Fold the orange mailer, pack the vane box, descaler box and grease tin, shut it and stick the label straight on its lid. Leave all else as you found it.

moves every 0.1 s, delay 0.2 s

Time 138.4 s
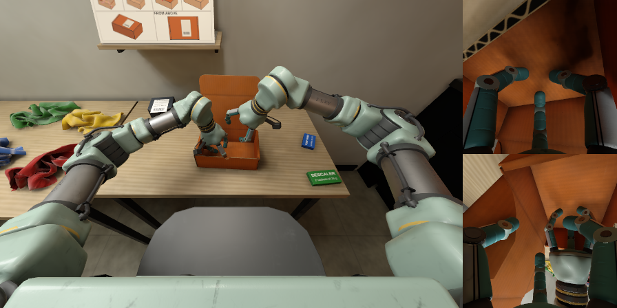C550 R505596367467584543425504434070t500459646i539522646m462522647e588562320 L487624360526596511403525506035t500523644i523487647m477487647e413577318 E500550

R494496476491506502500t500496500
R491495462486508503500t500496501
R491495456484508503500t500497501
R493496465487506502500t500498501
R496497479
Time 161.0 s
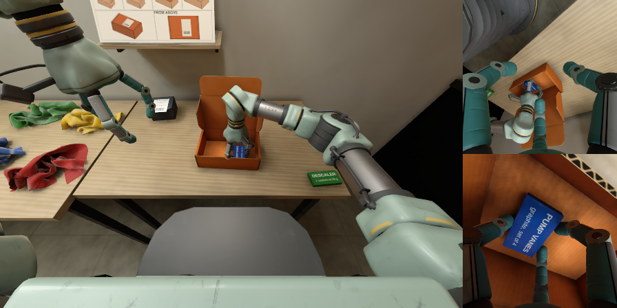C550 R503623358500600499400500506057t500450647i526517645m477517645e565567325 L444553316514599500402514517074t500545647i538477647m462478647e380531296 E500550

R496431495t500481499i524513501m472514501
R501443477t500481500i527515501m470515501
R508460456t500487499i519510500m480510500
R515475441500498500500t500497500
R523483438500494500500t500503500
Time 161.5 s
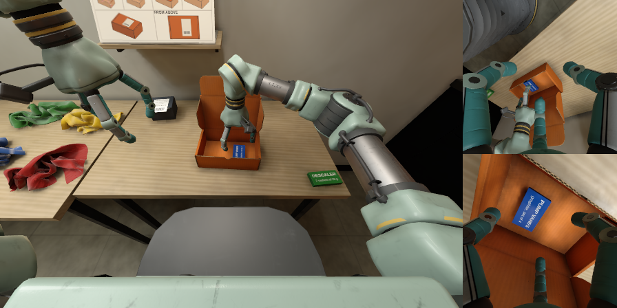C550 R502601353500600500400500506116t500429647i554532647m445532647e566554326 L444552316515599500402514517074t500545647i538477647m462478647e380530296 E500550

R539486451500483500500
R555489466499471500500t500503500m499500500
R567492479499462500500
R572495485499457500500
R574497487499455500500
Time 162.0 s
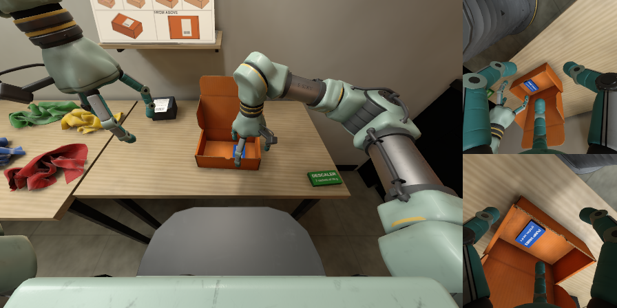C550 R517596336500600501402500482119t500432647i558534646m442534647e584551322 L444552316515599500402514517074t500545647i538477647m462478647e380530296 E500550

R574498487499455499500
R574499487500455499500
R574499487500455499500
R574499488500455500500
R574501488499455500500
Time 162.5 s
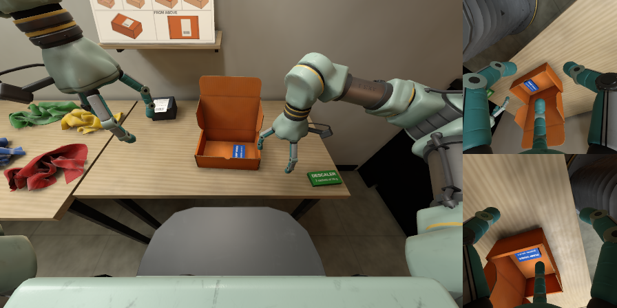C550 R544596332500600500429500430119t500432647i558534646m441534647e610546307 L444552316514599500402514517074t500545647i538477647m462478647e380530296 E500550

R573513488499455500500
R573525488500455500500
R573526487500455500500
R570522488500457500500
R555524490500466499500
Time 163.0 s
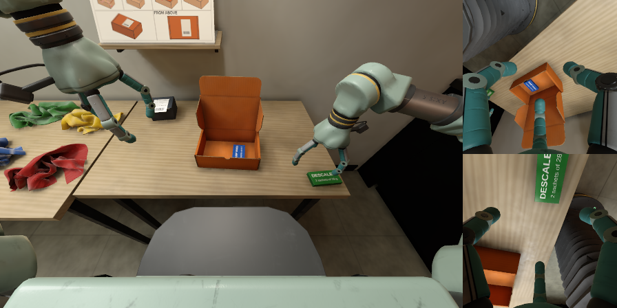C550 R572601328500600500480500402119t500432647i558534646m441534647e629545286 L444552316514599500402514517074t500545647i538477647m462478647e379531296 E500550

R536530493500477499500
R518527496
hold
hold
R500501499
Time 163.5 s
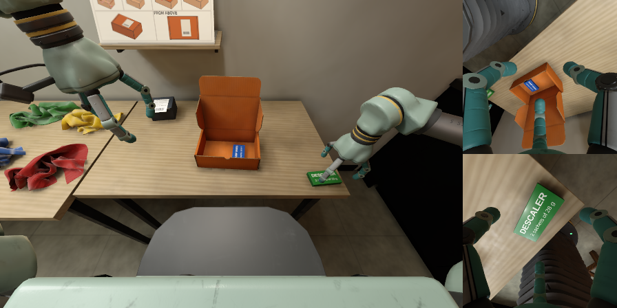C550 R587611326500600499511499401119t500432647i558534646m441534647e635549275 L444552316514599500402514517074t500545647i538477647m462478647e379531296 E500550

hold
hold
R498511497t500505500i495497500m504498500
R497522496
R497529496i495497500m504497500
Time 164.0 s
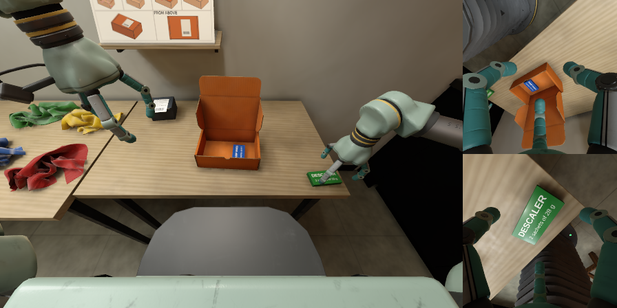C550 R587612326501600500511499401118t500433647i558533646m442533647e635549275 L444552316514599500402514517074t500545647i538477647m462478647e379530296 E500550

R497528497t500502500i495497500m505497500
R499524498t500502500i495497500
R499520498t500502500i495497500m505498500
R499514498t500503500i495497500m505498500
Rt500504500i495497500m505497500
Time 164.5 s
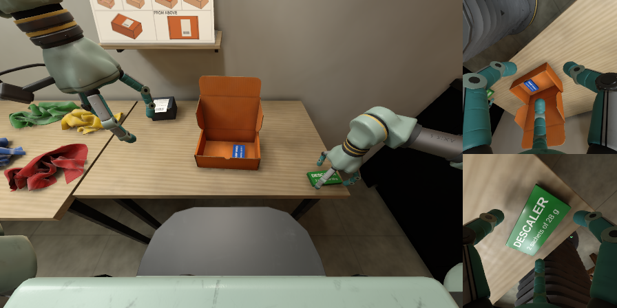C550 R587622325501600499511499401103t500438647i550529646m449530646e635553275 L444552316514599500402514517074t500545647i538477647m462478647e379530296 E500550

Rt500504500i495497500m504497500
Rt500504500i495497500m504497500
Rt500504500i495497500m505497500
Rt500504500i495497500
Rt500504500i496497500m505498500
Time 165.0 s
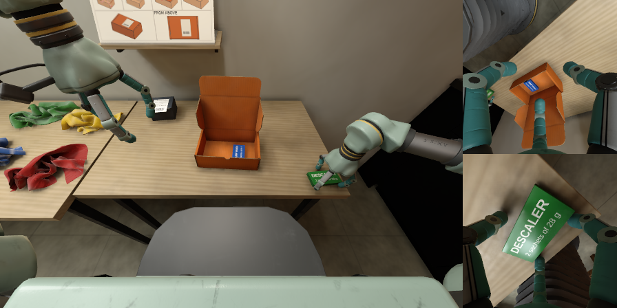C550 R586625325501600499511499401089t500444647i543525646m455526646e635554276 L444552316514599500402514517074t500545647i538477647m462478647e379530296 E500550

Rt500504500i496497500m504498500
Rt500504500i496497500m504497500
Rt500505500i496498500m504497500
Rt500505500i496498500m504497500
Rt500505500i496498500m504498500
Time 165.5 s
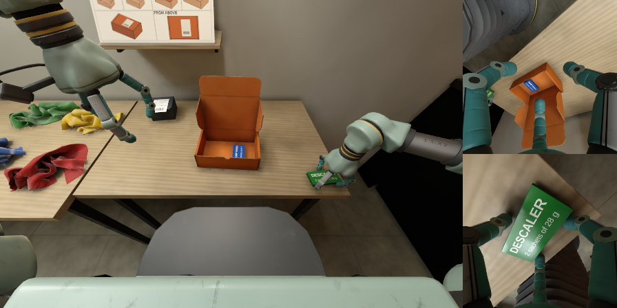C550 R586625325501600499511499401076t500450647i537521646m461522646e635554276 L444552316514599500402514517074t500545647i538477647m462478647e379531296 E500550

Rt500499500i496498500m504498500
Rt500499500i501500500m504497500
Rm504497500
Rm504497500
Rm504497500
Rm504497500
Rm504497500
Rt500503500i497498500m503498499
R500498499t500508499i491495498m507495497
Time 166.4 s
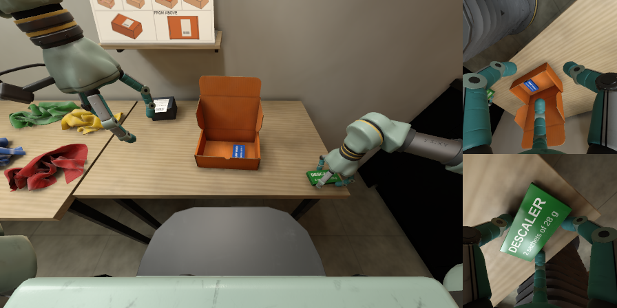C550 R586625325501600499511499401070t500450647i536521646m468519647e635554276 L444552316514599500402514517074t500545647i538477647m462478647e379531296 E500550

R500493499t500513499i486492497m512492496
R500484499500501500500t500513498m512491496
R500464500t500515498i491493498m511489496
R497448500500503500500t500515498i495492498m507489497
R484450499500513500500t500514498i497491498m504490498
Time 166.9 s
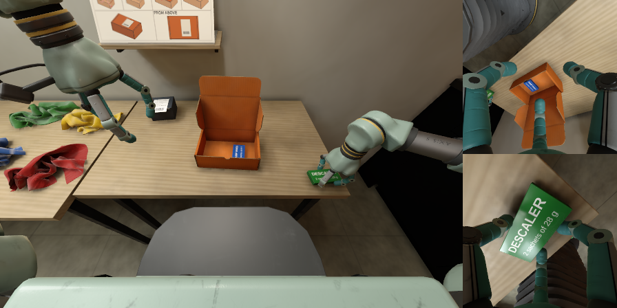C550 R587621325501600499511499401058t500451647i527519645m476518645e635553275 L444552316514599500402514517074t500545647i538477647m462478647e379530296 E500550

R468462498500525500500i497490498m503489498
R455475497500535500500
R448479498500540500500i498490498m502489498
R447469498500542500500
R446458498500543500500
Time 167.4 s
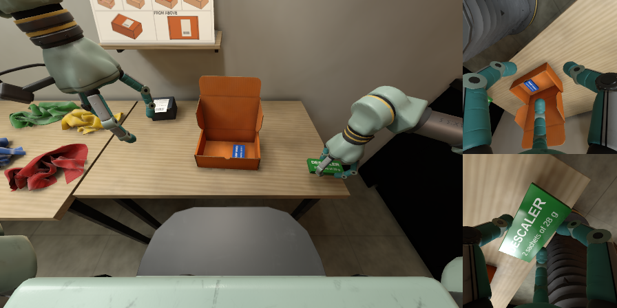C550 R576607325500600500480500402058t500451647i527518645m476517645e632549282 L444552316514599500402514517074t500545647i538477647m462478647e379530296 E500550

R446461497500543500500i499490498m501489498
R446474497500543500500
R447488497500543500500
R447496498500543500500i500490499m500489499
R447499498500543500500
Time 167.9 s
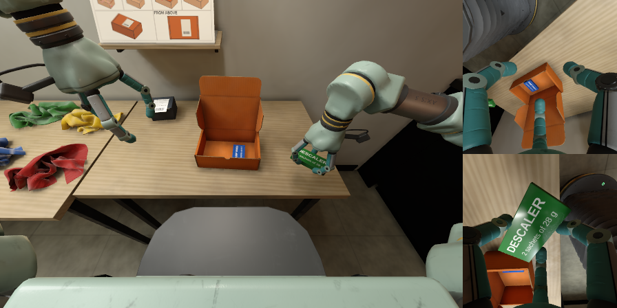C550 R555596324501600500431500428058t500450647i527517645m476516645e620547298 L444552316514599500402514517074t500545647i538477647m462478647e380530296 E500550

R447499498500543500500
R447499497500543500500
R447499498500542501500
R446498502501538501500
R445497508501532501500
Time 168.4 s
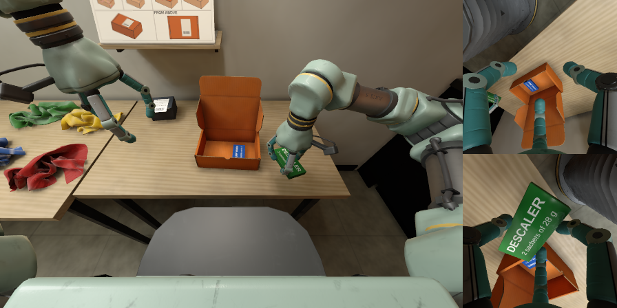C550 R535595323501600499403501476058t500450647i527517645m476516646e602551313 L444552316514599500402514517074t500545647i538477647m462478647e380530296 E500550

R444498519501522500500
R443500528500512500500
R442500535
R441501538
R442505539
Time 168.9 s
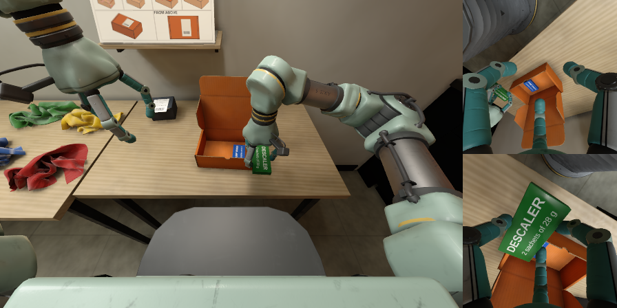C550 R514596331500600499400501505058t500450647i527517645m476516646e581553323 L444552316514599500402514517074t500545647i538477647m462478647e380530296 E500550

R444509540
R450512542
R456511544
R461511545
R465509543
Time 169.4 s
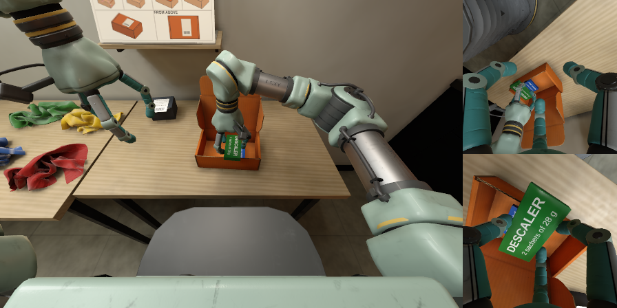C550 R492599346501600499400501506058t500450647i527517645m476516646e558552327 L444552316514599500402514517074t500545647i538477647m462478647e380530296 E500550

R475506532
hold
R496500507
hold
hold
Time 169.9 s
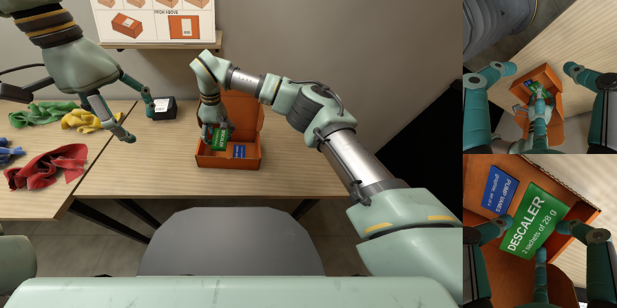C550 R483602358501600499400501506059t500450647i528517646m475516646e545551326 L444552316514599500402514517074t500545647i538477647m462478647e380530296 E500550

hold
hold
hold
hold
R502498499
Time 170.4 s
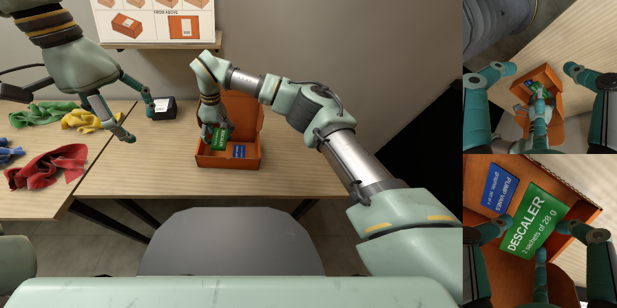C550 R483602358500600500400500505059t500450647i528517646m475516646e545551326 L444552316514599500402514517074t500545647i538477647m462478647e380530296 E500550

hold
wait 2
R498512500
R496525501
R495538501
R497543501
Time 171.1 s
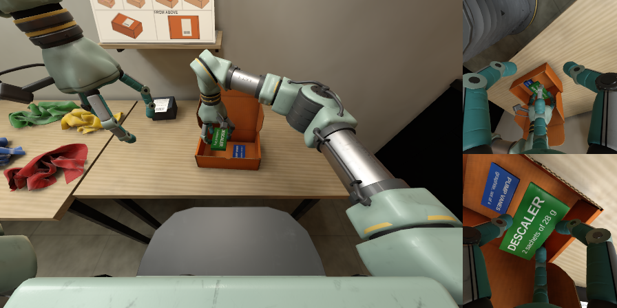C550 R483603359500600500400500505059t500450647i528517646m475516646e545553326 L444552316514599500402514517074t500545647i538477647m462478647e380530296 E500550

R499543500
R501539499
R501532498
R501524498
R501514498
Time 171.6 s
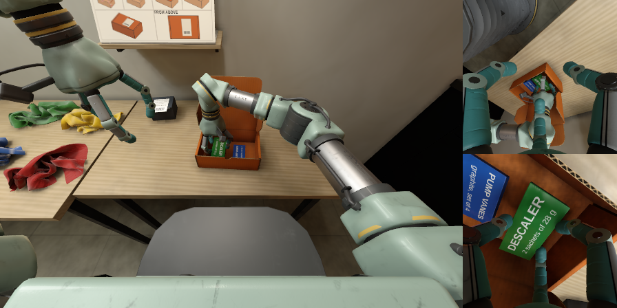C550 R481619359500600499400500505059t500450647i528517646m475516646e543563325 L444552316514599500402514517074t500545647i538477647m462478647e380530296 E500550

hold
R501504499
hold
hold
hold
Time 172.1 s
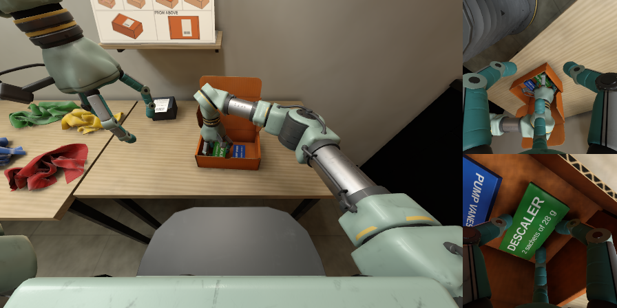C550 R481623359500600500400500505059t500449647i528516645m475516646e543565326 L444552316514599500402514517074t500545647i538477647m462478647e380530296 E500550

Rt500512499i499496500m501493499
R501503499t500504500i500498500m500497500
R501502499t500499500i501500500m499500500
R501498499t500498500i502501500m498501500
R501478499t500497500i503501500m496502500
R502455499t500496500i504502500m495502500
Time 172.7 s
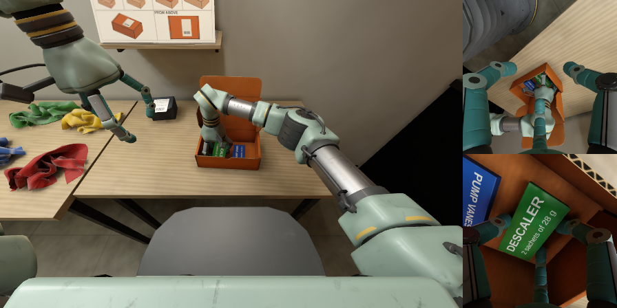C550 R481624359501600500400501505061t500447646i528517645m475517646e543566325 L444552316514599500402514517074t500545647i538477647m462478647e380530296 E500550

R501435499t500489500i518509501m480510501
R502430494i518510501m479511501
R505442477t500496500i515508501
R510459456t500503500
R516473441t500506500i503502500
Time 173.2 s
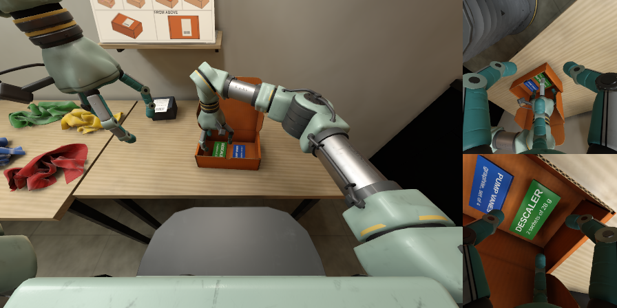C550 R482604358500600500400500506097t500437647i546527647m454527647e544552326 L444552316514599500402514517074t500545647i538477647m462478647e380530296 E500550

R522477436t500505500m498500500e535499501
R534473446500498501500e541498500
R546467459500496502500e549492497
R556462471500495503500i501500500e557486494
R561460477499494503500e562481490
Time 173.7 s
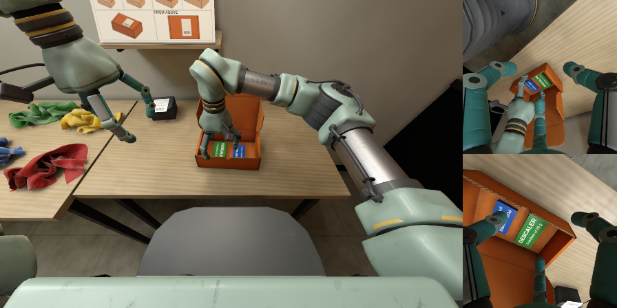C550 R491594338499600501400499504097t500443647i549528647m451528647e559550327 L444553316515599500402514517074t500545647i538477647m462478647e380531296 E500550

R562459478499494503500
R562458478499493503500
R562458478500493504500
R562458478500493504500
R563458478500494504500
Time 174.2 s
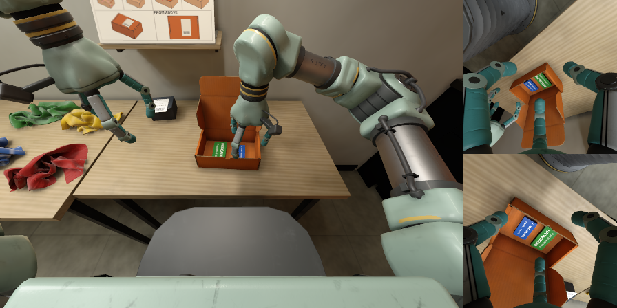C550 R513578330494600500400494496098t500443647i549528647m451528647e582542322 L444552316514599500402514517074t500545647i538477647m462478647e380530296 E500550

R562458479500494503500
R562458479500494503500
R561459479500494503500
R561458478500494503500
R558461479500494503500
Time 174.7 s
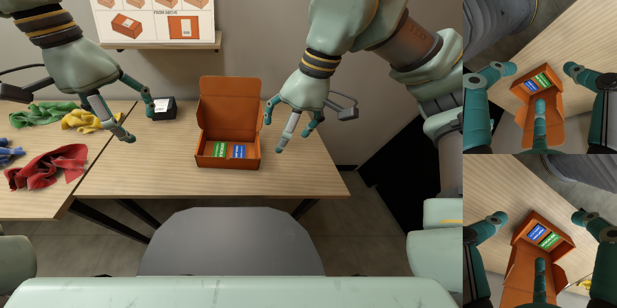C550 R537563322489599500401489487098t500443647i549528647m451528647e605533309 L444552316514599500402514517074t500545647i538477647m462478647e380531296 E500550

R543470484500495502500
hold
hold
hold
hold
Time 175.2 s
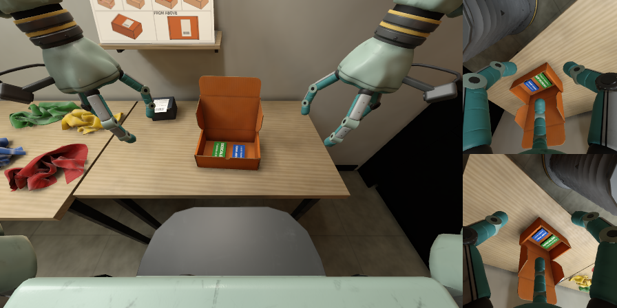C550 R552552317486599500403486482098t500443647i549528647m451528647e617528297 L444552316514599500402514517074t500545647i538477647m462478647e379531296 E500550

hold
R501499498
B499497500
B496491500
B493483500
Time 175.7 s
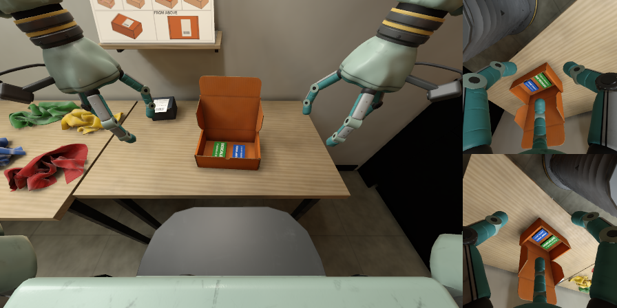C550 R552552317487599499403487482098t500443647i549528647m451528647e618528296 L444552316514599500402514517074t500545647i538477647m462478647e380530296 E500550

B490476500
B488469500
B485463499
B483457499
B481451499
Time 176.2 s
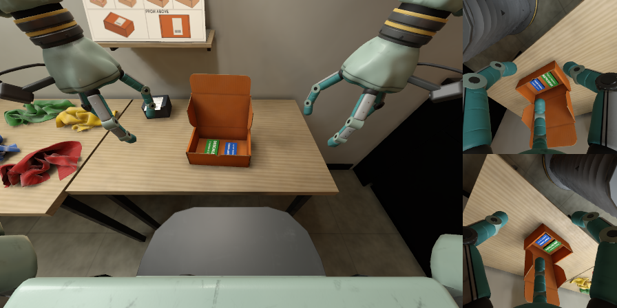C550 R553552317487599499403487482098t500443647i549528647m451528647e618528296 L445552316514599500402514517074t500545647i538477647m462478647e380530296 E500550

B479446499
B476441499
B475437499
B474434499
B473432499
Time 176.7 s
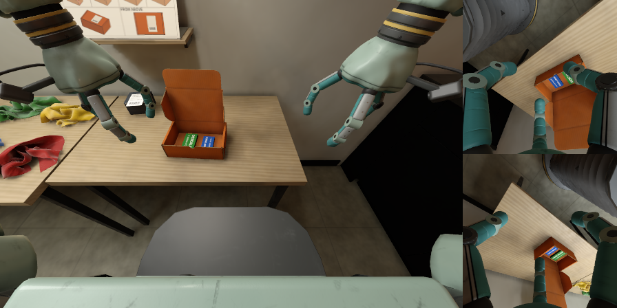C550 R552552317487599499403487482098t500443647i549528647m451528647e618528296 L444552316515599500402514517074t500545647i538477647m462478647e380530296 E500550

B472430499
B471428499
B471427499
B471428499
B472429499
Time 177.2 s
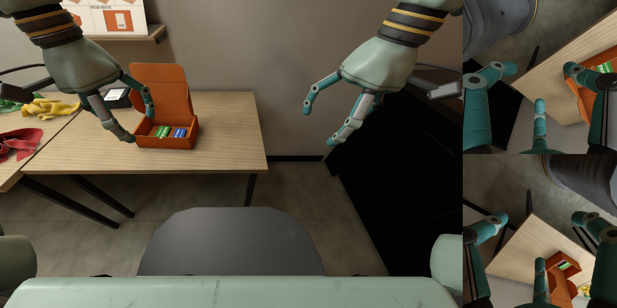C550 R552552317487599499403487482098t500443647i549528647m451528647e618528296 L444552316514599500402514517074t500545647i538477647m462478647e380531296 E500550

B472431499
B473433499
B474437499
B476440499
B478445499
